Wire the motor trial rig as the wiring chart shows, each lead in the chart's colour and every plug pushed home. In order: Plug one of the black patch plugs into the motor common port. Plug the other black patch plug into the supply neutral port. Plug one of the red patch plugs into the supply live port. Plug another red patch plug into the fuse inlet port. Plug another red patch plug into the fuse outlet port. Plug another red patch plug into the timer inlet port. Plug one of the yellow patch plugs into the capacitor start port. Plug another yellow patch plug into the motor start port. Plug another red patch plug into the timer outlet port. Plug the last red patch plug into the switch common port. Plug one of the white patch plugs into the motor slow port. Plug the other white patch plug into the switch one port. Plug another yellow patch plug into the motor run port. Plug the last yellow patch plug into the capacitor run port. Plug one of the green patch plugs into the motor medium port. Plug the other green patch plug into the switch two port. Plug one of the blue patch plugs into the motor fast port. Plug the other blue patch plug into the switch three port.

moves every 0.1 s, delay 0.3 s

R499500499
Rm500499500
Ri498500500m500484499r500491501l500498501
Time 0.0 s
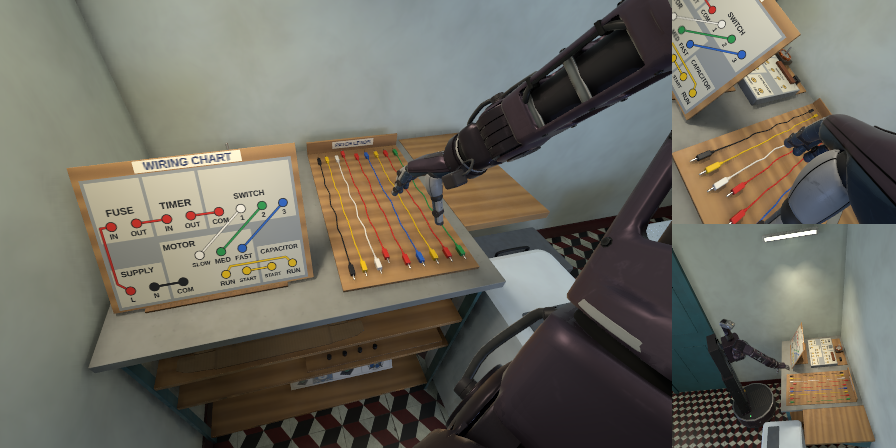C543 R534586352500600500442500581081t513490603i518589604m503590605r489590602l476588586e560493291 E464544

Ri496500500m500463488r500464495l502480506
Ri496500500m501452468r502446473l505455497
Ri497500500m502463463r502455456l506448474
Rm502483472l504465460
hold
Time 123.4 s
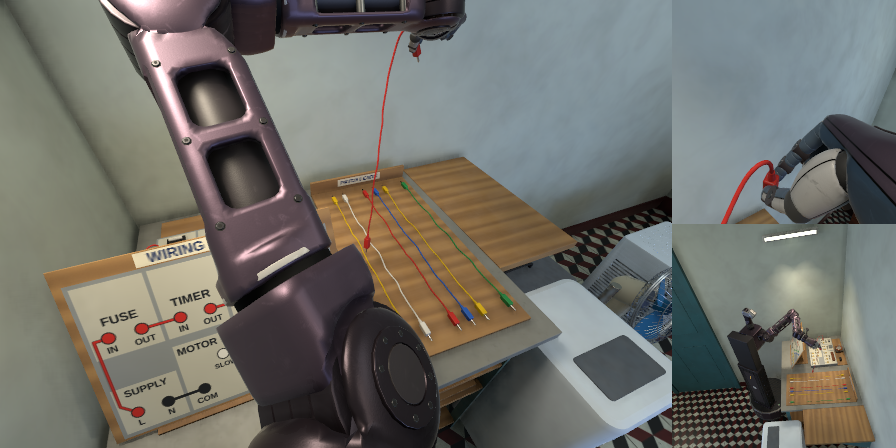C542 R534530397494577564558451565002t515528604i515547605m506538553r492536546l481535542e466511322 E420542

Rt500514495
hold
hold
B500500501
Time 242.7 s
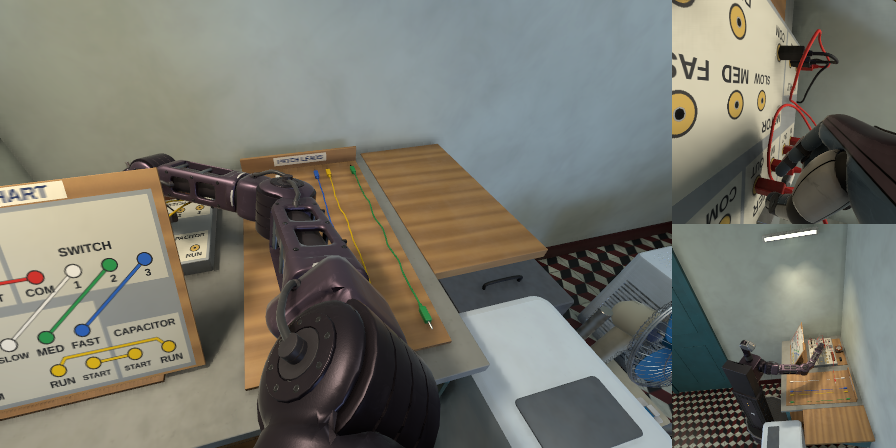C542 R381604372451567556422495438011t510524604i513557605m506537556r492534549l482534545e482573341 E420542

R517461504500500501500m500500502
R525471507501501503500m500500502r500500502l500500501
R532474511501503506500r500500502l500500501
R537471515501504508500m500501501
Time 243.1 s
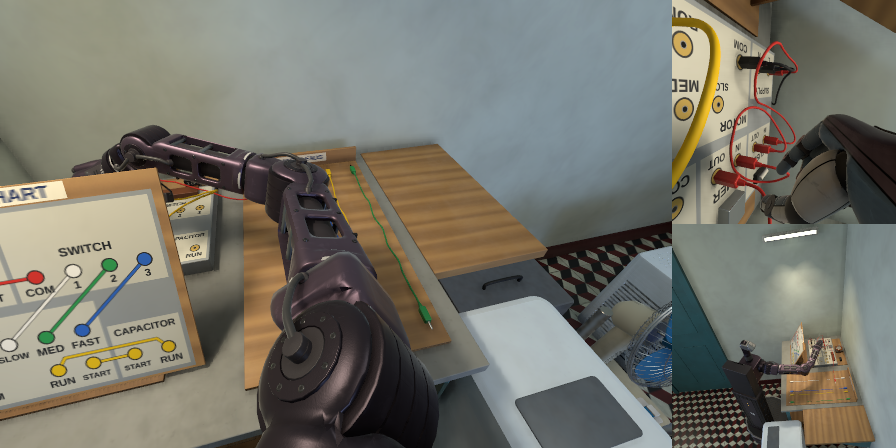C542 R384588372451567556422495438012t512522604i513557605m505536561r492534552l482533549e486567343 E420542

R540468518501505509500r500500502
R541469519501506510500
R542471520501508510500
R543474520500509511500
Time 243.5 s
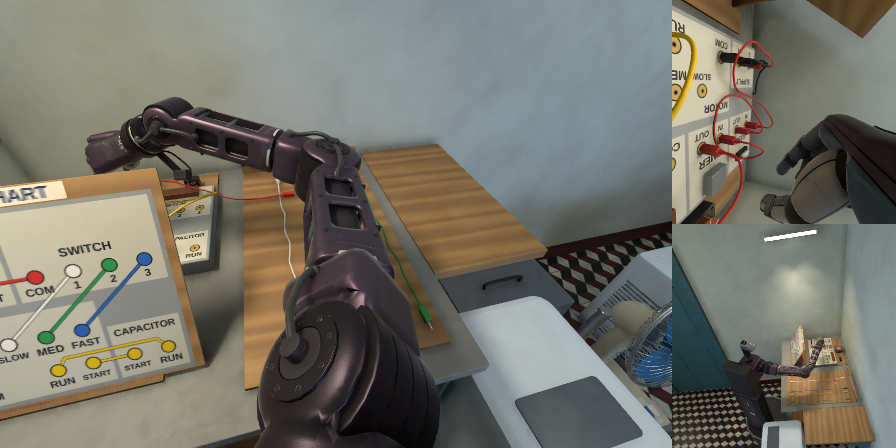C542 R397576377448562559420489442012t512522604i513556605m505536562r492534554l482533550e502558345 E420542

R545477520498510511500
R547482519497512512500
R546491516496514511500
R543499512494516510500
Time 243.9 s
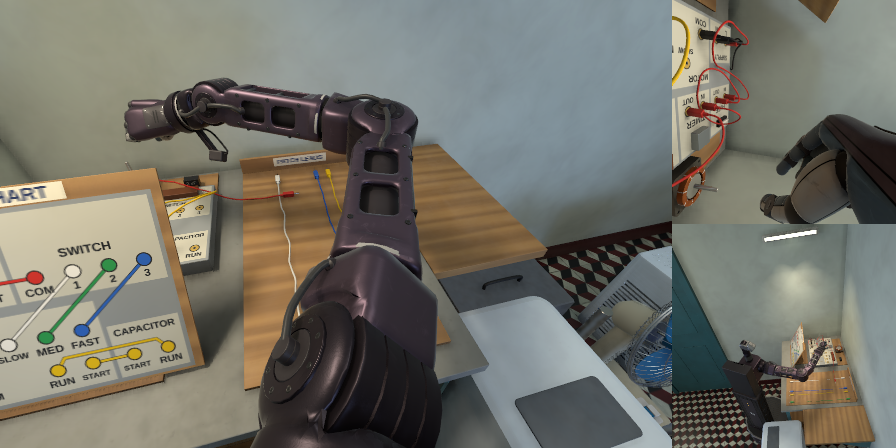C542 R415565386447554565416476451012t512522604i513556605m505537562r492534556l482533550e520543342 E420542

R538506507493516508500
R533512503492516507500
R528517500492516505500e505469487
R525520499491517504500e496469490
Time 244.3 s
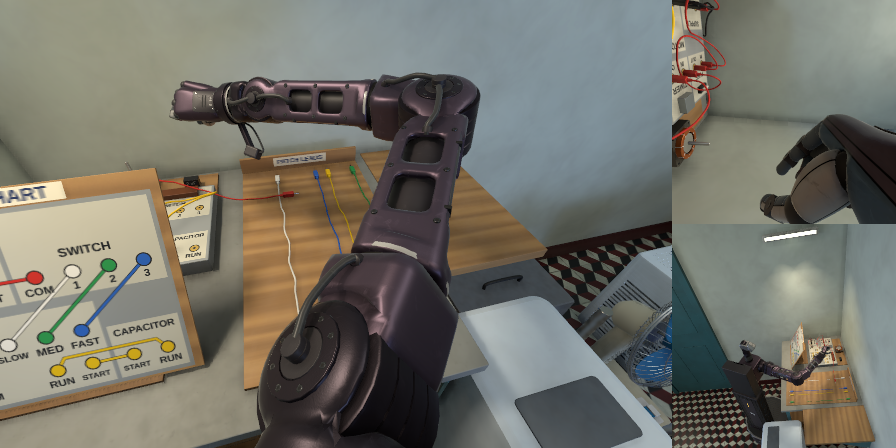C542 R433562393453551572413461471012t512522604i513556605m505537562r492534556l482533550e532535336 E420542

R522522498491517502500e491474493
R520524498491517501500e489480496
R518524498491517500500
R516524498491517499500
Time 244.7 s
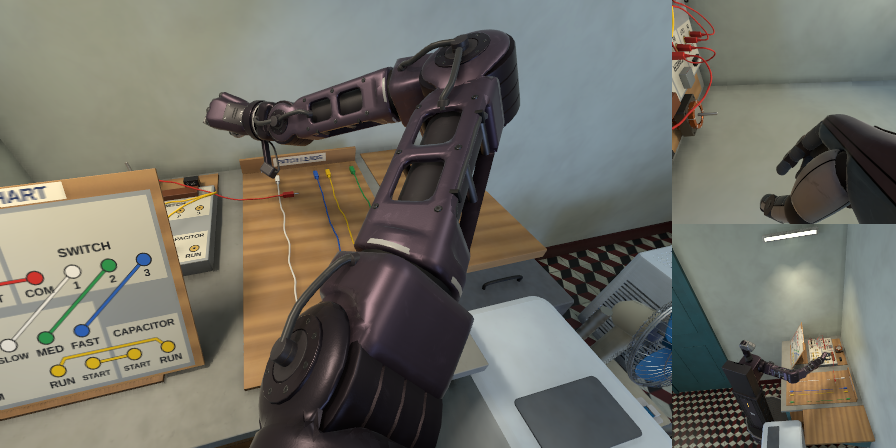C542 R446569393466556575412452496012t512522604i513556605m505537562r492534556l482533550e533524332 E420542

R513524498491517498500
R511523499492517497500
R510522500492517496500
R510521502492518495500
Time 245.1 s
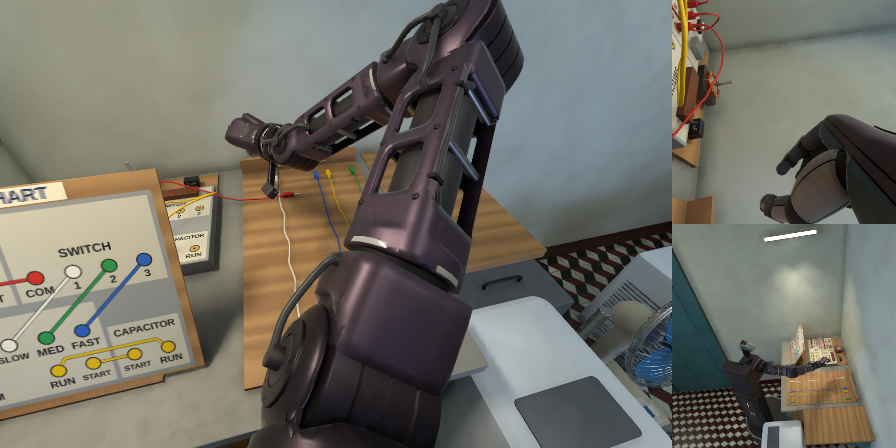C542 R454580393484566573415453524012t512522604i513556605m505537562r492534556l482533550e527519331 E420542

R509519503492518495500
R508518504492517495500e474498505
R507516505493517495500
R506515507493517494500
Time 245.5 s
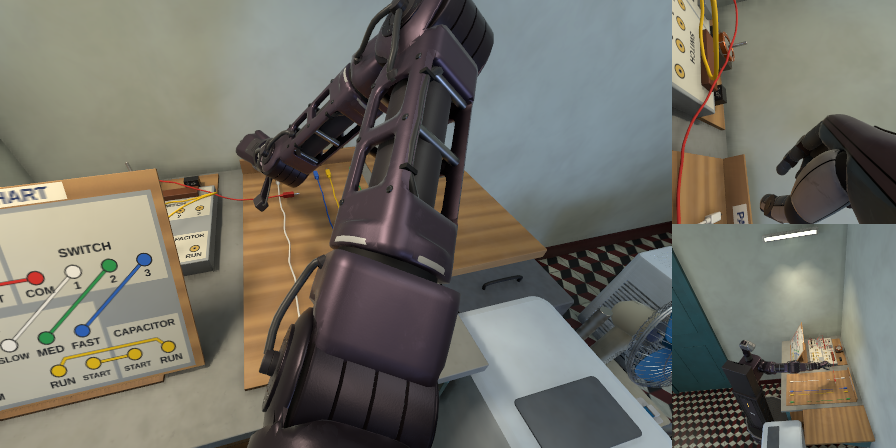C542 R459589393505575566422462549012t512522604i513556605m505537562r492534556l482533550e518517333 E420542

R505513508493517494500
R505511510494517493500
R504510511494517493500
R504509511494518493500
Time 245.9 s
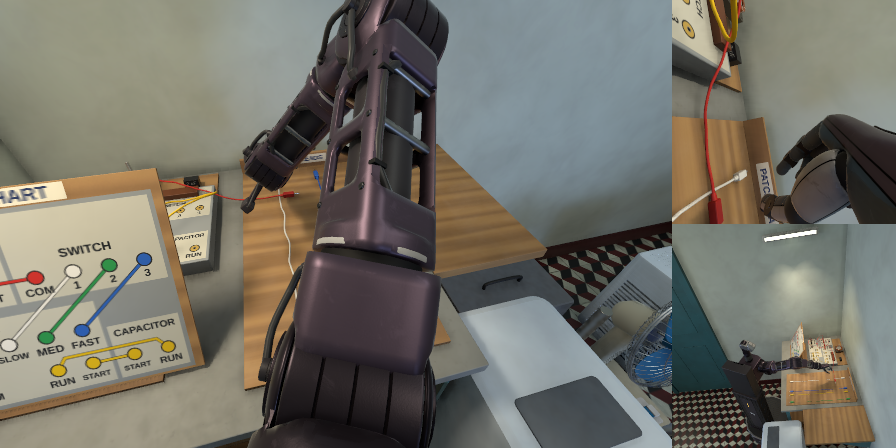C542 R463596396526580555433474570012t512522604i513556605m505537562r492534556l482533550e508517336 E420542

R503508512495517493500
R503507513495517492500e475515506
R502506512496517492500
R501506511496517492500
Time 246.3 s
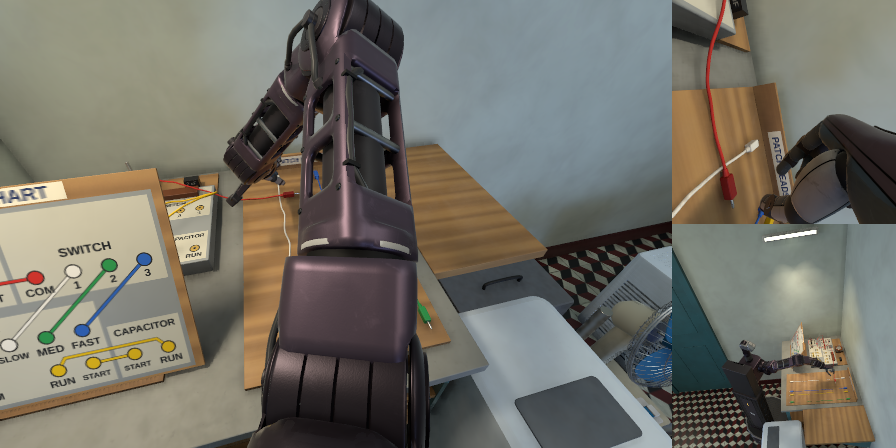C542 R465600400545580539451486586012t512522604i513556605m505537562r492534556l482533550e499521338 E420542

R501507510496516492500
R500508508497514493500
R500505504498508496500
hold
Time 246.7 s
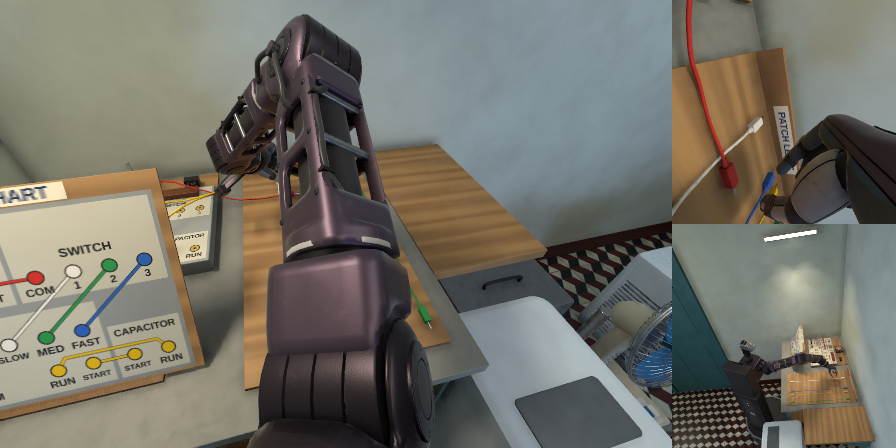C542 R467603405562576521472496596012t512522604i513556605m505537562r492534556l482533550e489530340 E420542

hold
R500499498501500500500
hold
hold
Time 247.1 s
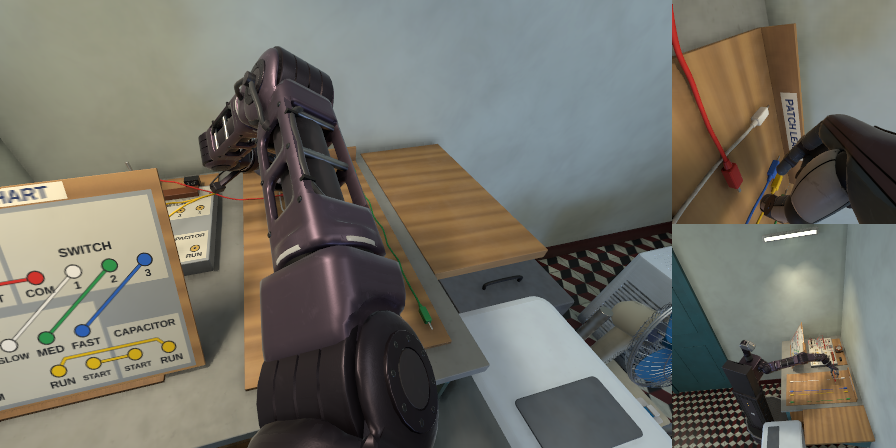C542 R467605406567573512482500598012t512522604i513556605m505537562r492534556l482533550e485533341 E420542

hold
R499507499500499500500
R497515499500498501500
R497521499
